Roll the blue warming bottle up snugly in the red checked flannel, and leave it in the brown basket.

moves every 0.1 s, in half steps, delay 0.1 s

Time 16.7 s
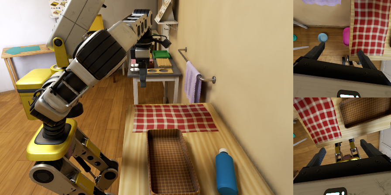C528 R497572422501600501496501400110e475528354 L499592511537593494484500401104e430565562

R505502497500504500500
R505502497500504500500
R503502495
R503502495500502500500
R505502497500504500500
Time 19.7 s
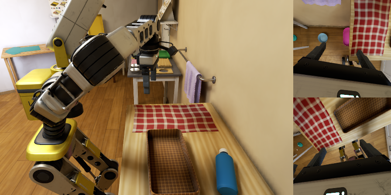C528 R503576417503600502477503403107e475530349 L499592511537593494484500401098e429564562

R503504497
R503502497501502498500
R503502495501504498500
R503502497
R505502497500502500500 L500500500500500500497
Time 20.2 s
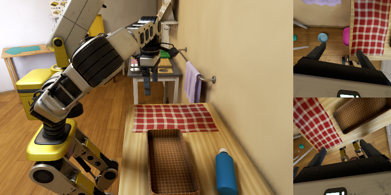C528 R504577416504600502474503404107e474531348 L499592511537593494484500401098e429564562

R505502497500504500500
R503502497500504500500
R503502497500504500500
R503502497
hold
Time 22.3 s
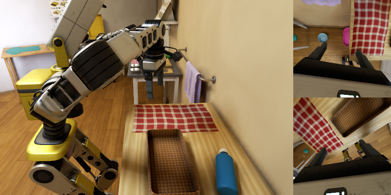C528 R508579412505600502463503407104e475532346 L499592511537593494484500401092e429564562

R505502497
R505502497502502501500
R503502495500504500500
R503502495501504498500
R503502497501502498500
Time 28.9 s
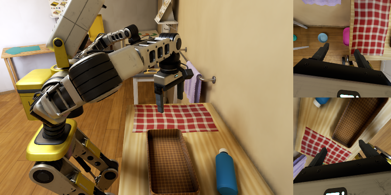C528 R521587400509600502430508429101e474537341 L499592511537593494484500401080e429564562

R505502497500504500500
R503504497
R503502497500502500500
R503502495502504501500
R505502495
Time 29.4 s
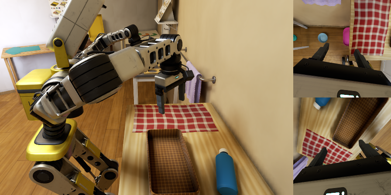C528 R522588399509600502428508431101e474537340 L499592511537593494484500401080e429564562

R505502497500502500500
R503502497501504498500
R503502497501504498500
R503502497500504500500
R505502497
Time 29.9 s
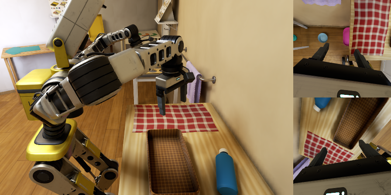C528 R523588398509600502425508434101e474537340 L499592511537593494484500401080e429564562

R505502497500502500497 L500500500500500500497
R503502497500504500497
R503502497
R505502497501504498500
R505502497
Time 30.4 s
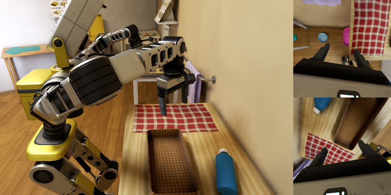C528 R524589397510600502424509436098e474538340 L499592511537593494484500401077e429564562

R503502497500502500500
R503502495500504500500
R503504495500504500500
R503502497500504500500
R503502497
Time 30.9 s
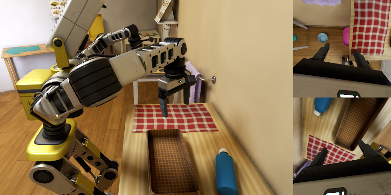C528 R525590396510599502422509438098e474538339 L499592511537593494484500401077e429564562

R503502497500502500500
R505504497500504500500
R505504497e498494501 L500500500500500500497
R503502497500502500500
R503500497501504498500
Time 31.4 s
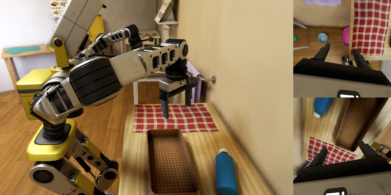C528 R526590395510599502420509441098e474538339 L499592511537593494484500401074e429564562

R505502497
R505502497500502500500
R503502497500504500500
R503502497500504500500
R503502497500504500500
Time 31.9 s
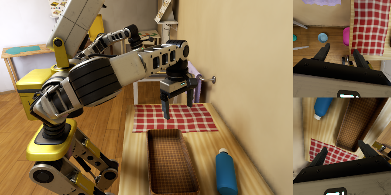C528 R527591394511599502418510443098e474538339 L499592511537593494484500401074e429564562

R503502497
R505502497500502500500
R505502495500504500500
R503504497
R503504497501504498500
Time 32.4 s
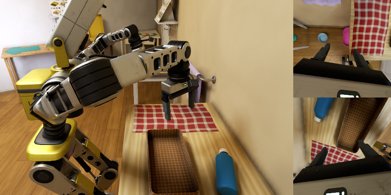C528 R529591393511599501416510446098e474538339 L499592511537593494484500401074e429564562

R503502497
R503500497500502500500
R505502495500504500500
L499500502500500500497
R503502497500504500500
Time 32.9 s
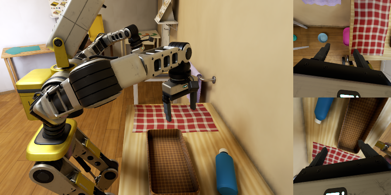C528 R530592392511599501415510449098e474539339 L499592511537593494484500401071e429564562

R503502497 L500500500
R505504495500502500500
R505504495502504501500
R503502497
R503502497500504500500
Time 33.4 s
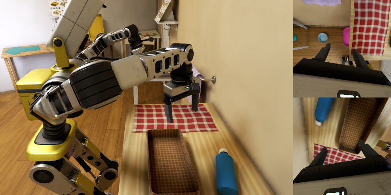C528 R531593391511599502413511452098e475539338 L499592511537593494484500401071e429564562

R503502497
R503502497501502498500
R505502497501504498500
R505502497500504500500
R503502497
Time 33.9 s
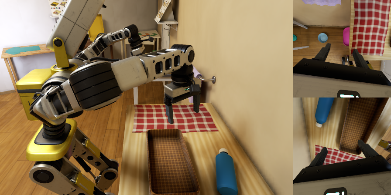C528 R532593391512599501412511455098e475540338 L499592511537593494484500401071e429564562

R503502497500502500500
R503502497500504500500
R505502497500504500500
R505502497500504500500
R503502497 L500500500500500500497
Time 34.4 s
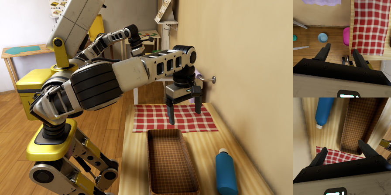C528 R533594390512599501410511457098e475540338 L499592511537593494484500401071e429564562

R503502497501504498500
R503502495
R503502497500502500500
R505502497500504500497
R505504497
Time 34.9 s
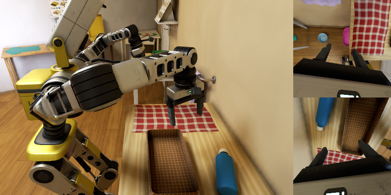C528 R534595389512599501409512460097e475540338 L499592511537593494484500401068e429564562

R503502497500502500500
R503502495500504500500
R503502495
R505502497500504500500
R505502497
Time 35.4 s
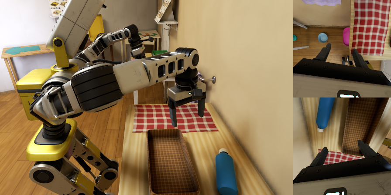C528 R535595388513599500408512463095e475541338 L499592511537593494484500401068e429564562

R503504497500502500500
R503504497501504498500
hold
hold
hold
R502500499
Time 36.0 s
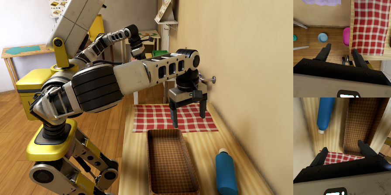C528 R536596387513599500407513465095e475541338 L499592511537593494484500401068e429564562

R503502497502502501500
R503502497502504501500
R503502497500504500500 L500500500500500500497
R503502497
R505504497500502500500
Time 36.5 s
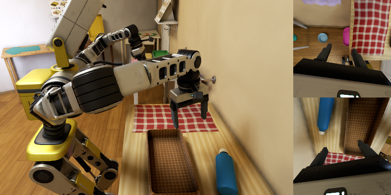C528 R536596386513599500406513468095e475541338 L499592511537593494484500401065e429564562

R505504495500504500500
R503502497500504500500
R503500497500504500500
R503502497
R503502497500504500500
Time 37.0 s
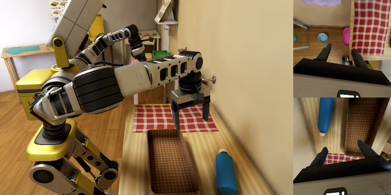C528 R537597385513599500405513471095e476542338 L499592511537593494484500401065e429564562

R505502497
R505502495501502498500
R503502497501504498500
R503502497500504500500
R505502497500502500500 L500500500500500500497
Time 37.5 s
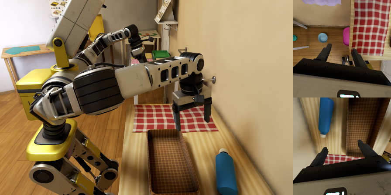C528 R539598384514599500404513474095e476542338 L499592511537593494484500401065e429564562

R505502497500502500500 L500500500500500500497
R503502497500504500500
R503502497500504500500
R503504497
R505504497500504500500
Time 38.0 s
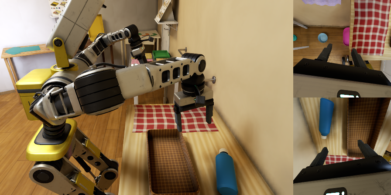C528 R539598383514599500404513477095e476542338 L499592511537593494484500401062e429564562

R505502495
R503502497501504498500
R503502497e498494501
R503502497500502500500
R503502497500504500500
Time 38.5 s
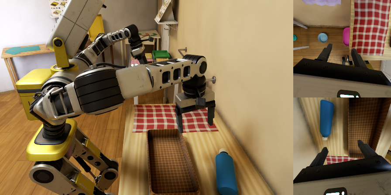C528 R541599382514599499403514480095e476542338 L499592511537593494484500401062e429564562

R503502495
R505502495500502500500
R505502497500504500500
R503502497500504500500
R503502497
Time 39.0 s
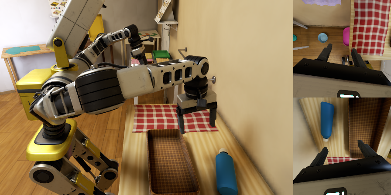C528 R542600381514599499402514483095e476542338 L499592511537593494484500401062e429564562

R503502497500504500497 L500500500500500500497
R505502497500504500497
R505504497500504500500
R503504497
R503502495501502498500
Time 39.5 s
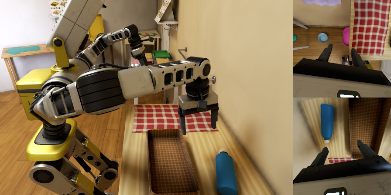C528 R543600380514599499402514486092e477543338 L499592511537593494484500401059e429564562

R503502495501504498500
R503502497
R505502497500504500500
R505502497
R503502497500502500500
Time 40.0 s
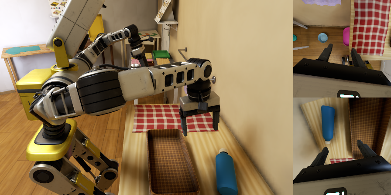C528 R544601379515599498402515489092e477543338 L499592511537593494484500401059e429564562

R503502497500504500500
R503502497
R503502497502502501500
R503502495502504501500
R505502495500504500500
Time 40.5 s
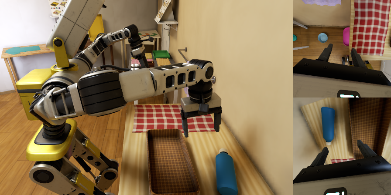C528 R545601378515599499401515492092e477544338 L499592511537593494484500401059e429564562

R505504497
R502504499500502500500 L500500500500500500497
R503502497501504498500
R503502495501504498500
R503502497500504500500
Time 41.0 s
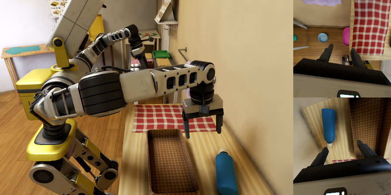C528 R546602377516599498401515496092e477544338 L499592511537593494484500401056e429564562

R503502497500504500500
R505502497
R505502497500504500500
R503502497
R503502497500502500500
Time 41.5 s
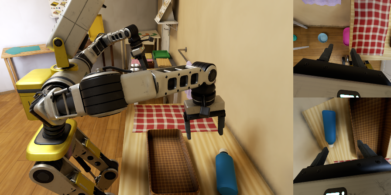C528 R547603376515599498401515499092e478544338 L499592511537593494484500401056e429564562

R503502495500504500500
R503502497
R505502497500504500500e503514495
R505502497
R503504495501504498500
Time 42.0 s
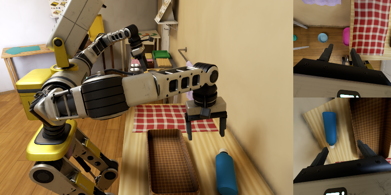C528 R548603375515599497401515502092e479546338 L499592511537593494484500401056e429564562

R503502497
R505502497500502500500
R505502497500504500500 L500500500500500500497
R505502497
R503502497500502500500
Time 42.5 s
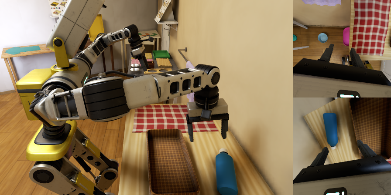C528 R549604374516599497401516505092e479547338 L499592511537593494484500401053e429564562

R503504497500504500500
R503504497
R505504495500502500500
R505502495500504500500
R503502497
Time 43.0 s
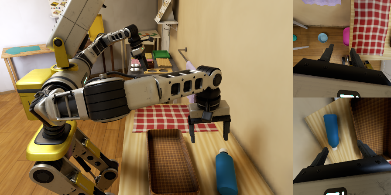C528 R550605373516599497402516508092e480547338 L499592511537593494484500401053e429564562

R503502497500502500500
hold
hold
hold
R502502499500502500497
R503504497500504500500
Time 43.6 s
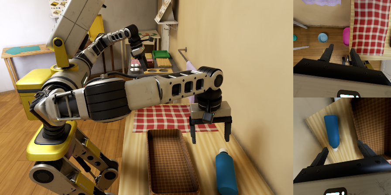C528 R551605373516599497402516509090e480548338 L499592511537593494484500401053e429564562

R503504497501504498500
R505502497501504498500 L500500500500500500497
R505502495
R505504497502502501500
R505502497502504501500
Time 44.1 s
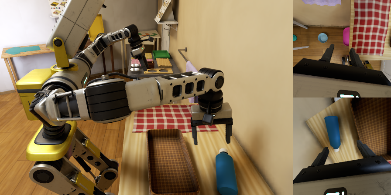C528 R552606372516599496402517512089e480548338 L499592511537593494484500401050e429564562

R503502497500504500500
R503504497
R505504495500504500500
R505504495
R503504497500504500500
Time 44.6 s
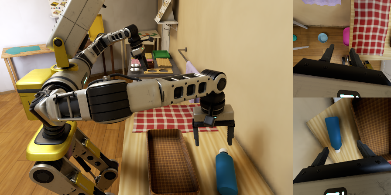C528 R553607371516599496403516516089e481549339 L499592511537593494484500401050e429564562

R505504497
R505504497501502498500
R505504497501504498500
R505502497500504500500
R505502497
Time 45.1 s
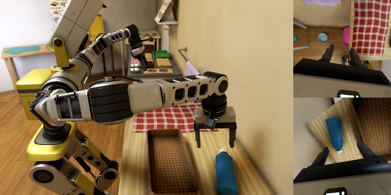C528 R555608370517599496403517520089e481549339 L499592511537593494484500401050e429564562

R505504497500502500500
R505504495500504500500
R505504495500504500500 L500500500500500500497
R505506497500504500500 L500500500500500500497
R505506497
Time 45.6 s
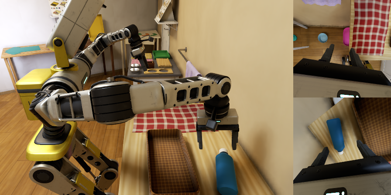C528 R556609369516599496404517522089e482550340 L499592511537593494484500401047e429564562

R505506497501502498500
R505504497501504498500
R505506495500504500500
R507506496
R507506498500502500500
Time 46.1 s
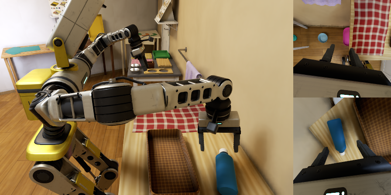C528 R557611368517598495405517525089e483551340 L499592511537593494484500401047e429564562

R505506497
R505506497500502500500
R505506497500502500500
R506506500
R506506500500502500500
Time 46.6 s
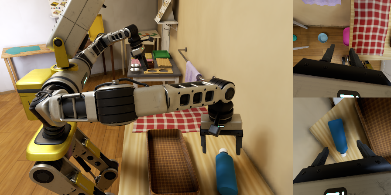C528 R559612367517599495405517527089e484552341 L499592511537593494484500401047e429564562

R504506499
R504506501
R504506501
R504506501 L500500500500500500497
R504506499
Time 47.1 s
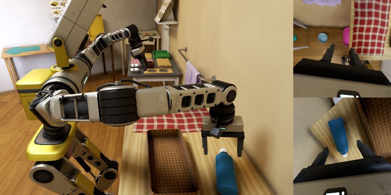C528 R560614367516599495405517528089e485553342 L499592511537593494484500401047e429564562

R502504499
R502504499
R504504499
R504504501
R502504501
